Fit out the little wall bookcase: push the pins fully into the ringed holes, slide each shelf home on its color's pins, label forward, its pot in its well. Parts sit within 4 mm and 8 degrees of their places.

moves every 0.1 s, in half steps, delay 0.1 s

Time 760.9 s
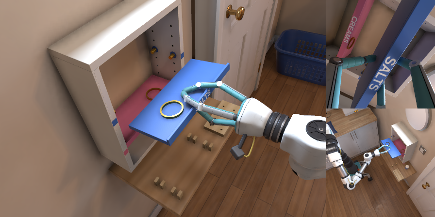C546 R502604361422502562499400501003t500484698i504502699m498502700e648604312

R479492513
R486494506508500508500
hold
hold
hold
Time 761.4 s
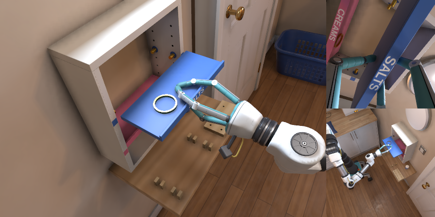C546 R499603364422489562509401493003t500484698i504502699m498502700e643614304

hold
R496494501496502501500
R490494504492504503500
R484494507492504503500
R482496507
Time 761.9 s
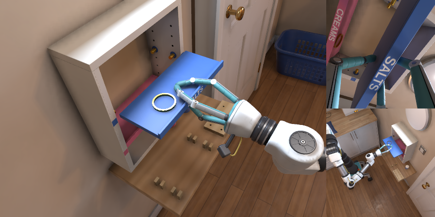C546 R498602365423490563509401495003t500484698i504502699m498502700e642614304

R484496504
R486496500
R487496499
R489496497
R487494501
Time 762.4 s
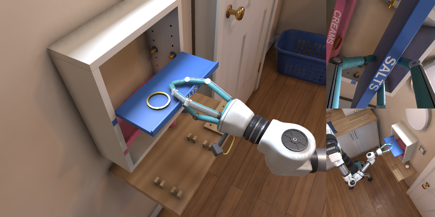C546 R495603366423491564510401497003t500484698i504502699m498502700e638616304

R486494506500498500500
R482496513500496500500
R480496517500494500500
R479496518500494500500
R479494518500494500500
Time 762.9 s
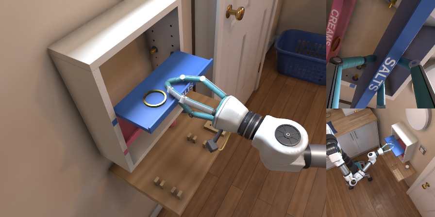C546 R492603369422491562510401497003t500484698i504502699m498502700e636617306

R483496511
hold
hold
hold
hold
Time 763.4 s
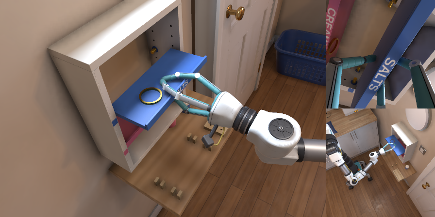C546 R490602371421491561510401497003t500484698i504502699m498502700e633617307

hold
hold
R484496510e486500511
R466496523e466504517
R448496535e445508521
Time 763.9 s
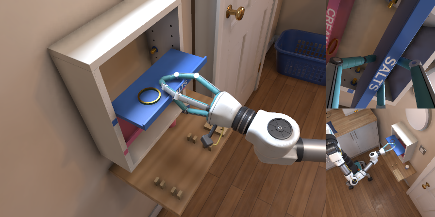C546 R488603372421491561510401497003t500484698i504502699m498502700e633617307

R439496541e435508520
R435496540e431508518
R434496541t500530488i463478477e429508517
R432500542e432508514
R442504538e442508510
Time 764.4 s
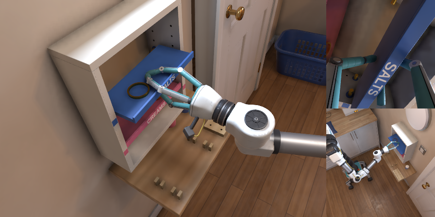C546 R478603379421491561510401497003t500485698i503503698m497503700e622618311

R458504525e456506504
R479502513e475504500
R489500503e486502500
hold
hold
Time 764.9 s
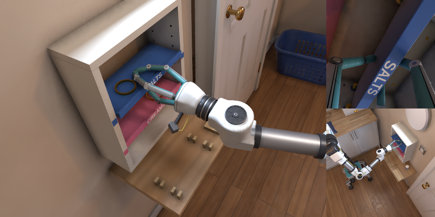C546 R471604385421491561510401497003t500484698i503503698m497503700e612620312

hold
hold
hold
R496498499
R492498503
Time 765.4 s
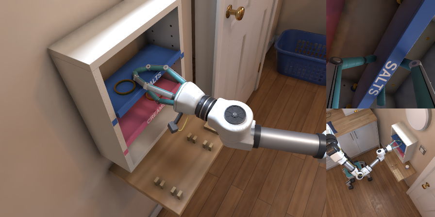C546 R471604385421491561510401497003t500485698i504503698m497503700e612620312

hold
hold
hold
hold
hold
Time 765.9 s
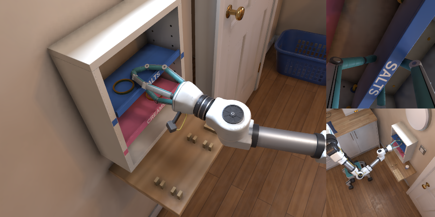C546 R470604385421491561510401497003t500485698i504503698m497503700e611620312

R497498497
R496500499
hold
hold
hold
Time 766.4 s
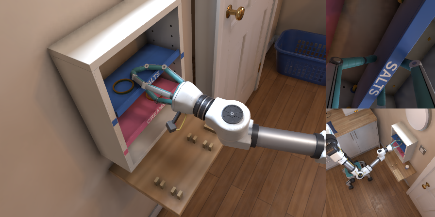C546 R469604386421491561510401497003t500485698i503503698m497503700e610620312

hold
hold
R500496497
hold
hold
hold
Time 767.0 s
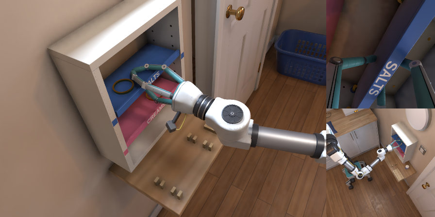C546 R469604386421491561510401497003t500485698i504503698m497503700e610620312

hold
R500496497
Ri464478477
Ri465478477m538475474
Rt500528489i467479478m536476475
Rt500514495i485489491m516488490
Rt500499500i503500500m496500500
Ri504500500m495500500
Rt500499500i505500500m495500500
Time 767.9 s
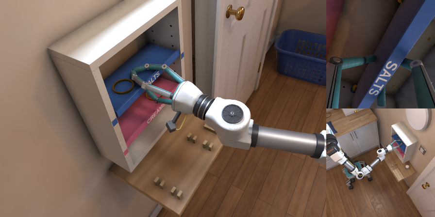C546 R469604386421491561510401497006t500484698i505504698m497504700e610620312

Rt500499500i504500500m497500500
Rt500497500i503501500m497500500
Rt500489501i512506501m489505500
Rt500484501i517509500m478511499
Rt500488501i513507500m483509499
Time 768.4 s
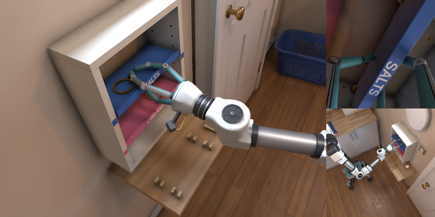C546 R469604386421491561510401497020t500478698i513507699m489507700e610620312

Rt500496501m492504500
Rt500502501i501501501m500500501
Rt500504500m502499500
Rt500504500m502499500
Rt500503500i499500500
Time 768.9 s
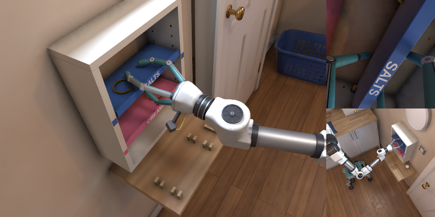C546 R469604386421491561510401497048t500469700i526514700m474515700e610620312

hold
Rm501500500
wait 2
R514498486
R530500473
R550500459
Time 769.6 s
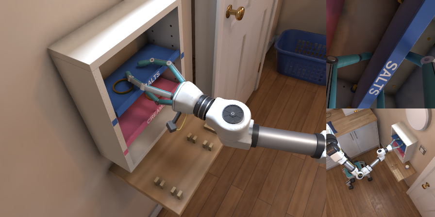C546 R470605385421491561510400497044t500472700i525514700m475514700e611620312

R561496451e571496483
R564496448e574494483
R561496451e571492483
R550496459e558494482
R538496467e545494486
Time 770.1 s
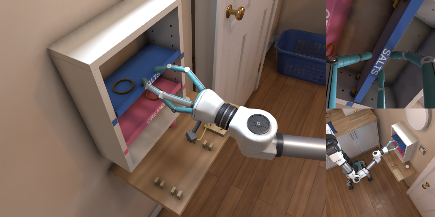C546 R482605376421491561510400498045t500472700i525515700m476516700e624619309

R524496479
hold
hold
hold
hold
hold
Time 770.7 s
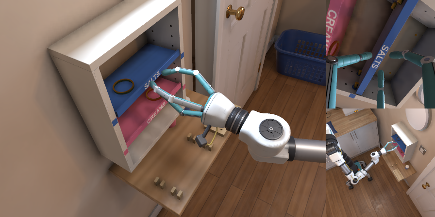C546 R486605373421491561510401497044t500472700i525515700m475515700e630619307

hold
hold
R499498496
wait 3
Rt500488500i490494500m490505500
Ri482490495
Ri482490495
Ri483490493m497502500
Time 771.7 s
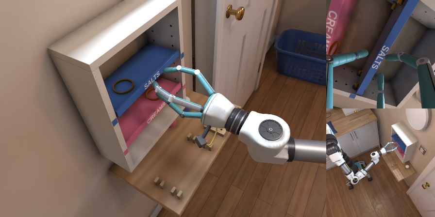C546 R486605373421491561510401497048t500461700i511507697m467519700e629619307

Ri484490492
Ri484490491
Ri484491490
Ri485492490
Ri485492489
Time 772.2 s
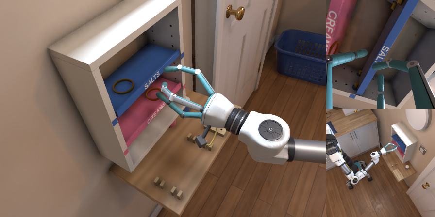C546 R486605373421491561510401497052t500460700i486492683m465520700e629619307

Ri486492488
Ri488493488
Ri492495490
Ri495497491
Ri497498493
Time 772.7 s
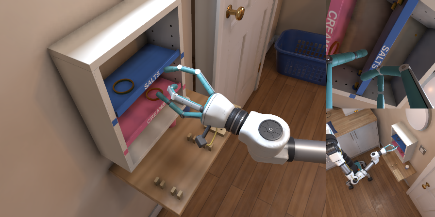C546 R486605373421491561510401497066t500460700i466481665m465520700e629619307

R496492490i498498493
R486484477i498499493
R473472462i498499493
R462462448i498499493
R458458441i499499493e469502511
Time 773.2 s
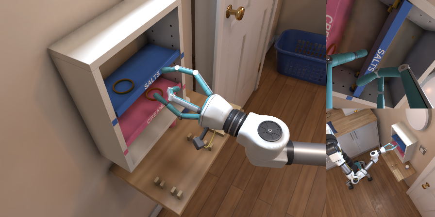C546 R484603370421491561510401497069t500460700i463478653m465520700e628619307

R458458441i499499493
R463462449i499500493
R470470456i499500493
R480478469i500500493
R489486480i500500493
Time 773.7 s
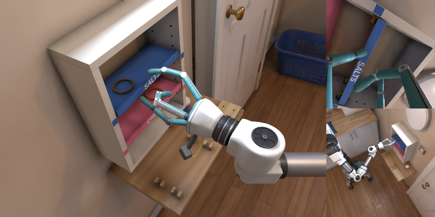C546 R476596360421491561510401497071t500460700i461478641m465520700e621620309

Ri500500493
Ri500500493
Ri500500493
Ri500500493
R500498497i501500493
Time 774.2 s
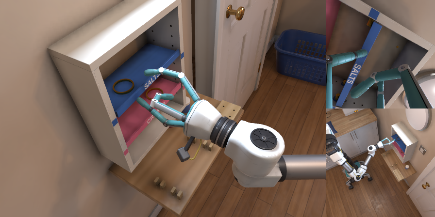C546 R475595358421491561510401497070t500460700i461478630m465520700e619621309

R496498499i501500494
R492498503
R490496504
R489498506
R492498503
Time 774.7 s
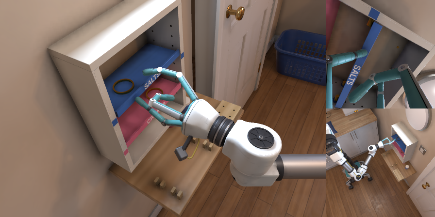C546 R474595359421491561510401497070t500460700i462478623m465520700e618621309

R492496503
R494496500
hold
hold
hold
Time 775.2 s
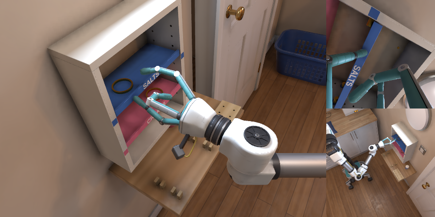C546 R473595360421491561510401497070t500460700i462478623m465520700e617621309

R525502489503498497500e534490503
R551512486508496494500e568480503
R576530500520492483500e603456513
R585546520534488472500e619434523
R583558544545484460500e616420531
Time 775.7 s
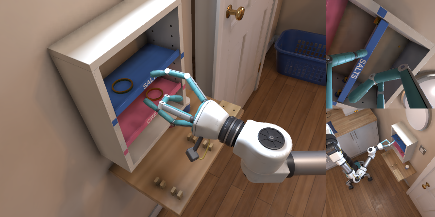C546 R481598359419491558505400492070t500460700i462478623m465520700e625618310

R575566555552480453500e602414534
R571570559552478451500e586408541
R568572562554478449500e571384559
R565574565554478449500e552358578
R565572568555480448500e532342586
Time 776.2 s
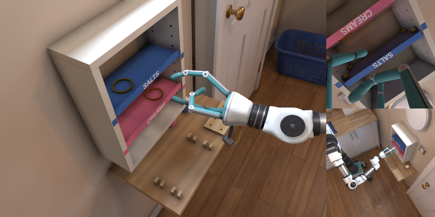C546 R495612370410499544479413456070t500460700i462478623m465520700e644601317

R564570569555478448500e516346581
R564570572555478448500e503364568
R562570574555478448500
R559572576555480448500
R555570578554480449500
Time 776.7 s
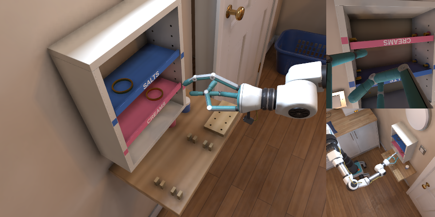C546 R507629385407516534463448423070t500460700i462478623m465520700e648575332

R551570579552480448500
R548572582552480448500e460456534
R545574585554480449500e452460534
R547576586555480448500e438466537
R542576585555480448500e429470537
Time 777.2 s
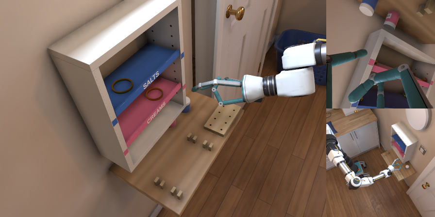C546 R517646402412536531465494407070t500460700i462478623m465520700e641564338

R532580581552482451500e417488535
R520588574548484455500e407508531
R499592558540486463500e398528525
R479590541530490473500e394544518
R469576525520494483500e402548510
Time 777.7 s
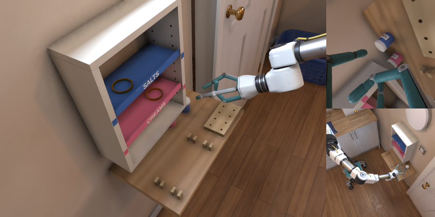C546 R522665418421550535481534408070t500460700i462478623m465520700e625563345

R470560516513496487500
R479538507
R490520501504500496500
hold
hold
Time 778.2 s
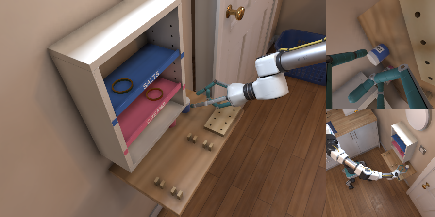C546 R518676421424553536486542410070t500460700i462478623m465520700e611569346

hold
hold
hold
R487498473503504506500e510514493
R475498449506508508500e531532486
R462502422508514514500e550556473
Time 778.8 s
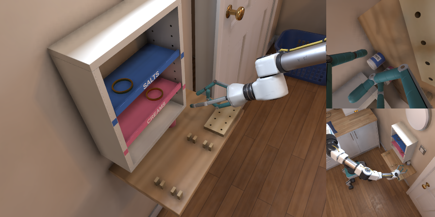C546 R517676421423552537485542411070t500460700i462478623m465520700e612570346

R456498411511516517500e557580460
R452502407511518520500e551602446
R448502411513518518500e540620432
R448508431511518517500e517618432
R453516459511514514500e489596446
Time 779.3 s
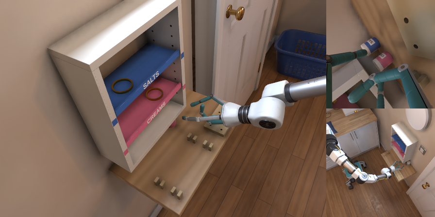C546 R508676405423542548472545415070t500460700i462478623m465520700e623586338

R465516482507510510500
hold
R490502496503502503500
hold
hold
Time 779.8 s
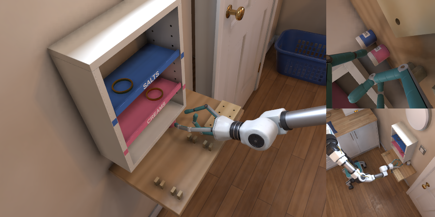C546 R501679401424535555463547419070t500460700i462478623m465520700e621599330

hold
hold
hold
R499494496
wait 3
R483502506
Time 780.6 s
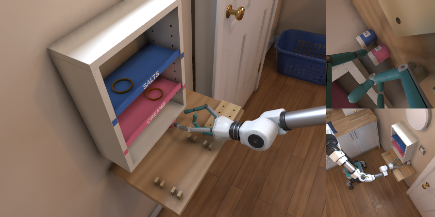C546 R501678401424534555463547420070t500460700i462478623m465520700e621599330

R467508516
R456512524
R456514527
R459514527
R465512524
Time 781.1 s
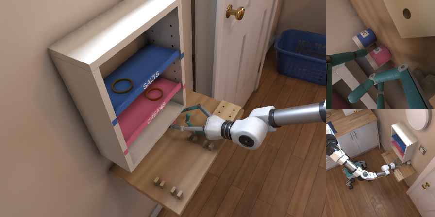C546 R495681405424534555463547420070t500460700i462478623m465520700e613600331

R473506516
hold
R497498500
hold
hold
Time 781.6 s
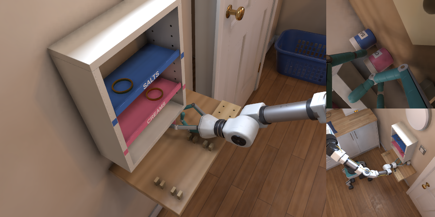C546 R490683408424534555463547420070t500460700i462478623m465520700e604599332

hold
Rt500506500m506497500
hold
Rt500506500m506497500
Rt500506500m505497500
Rt500506500m505497500
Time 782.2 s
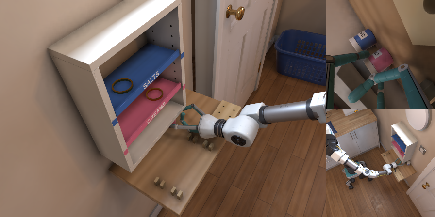C546 R490683408424534555463547420061t500467700i462478623m472517700e604599332

Rt500506500m505497500
Rt500506500m506496500
Rt500507499m506495499
Rt500509498m507493498
Rt500509498m506492498
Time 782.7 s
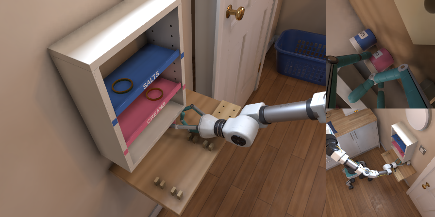C546 R490683408424534555463547420057t500471700i462478623m473517701e604599332

Rt500509498m506491498
Rm505490498
hold
hold
R508490492
R520482486
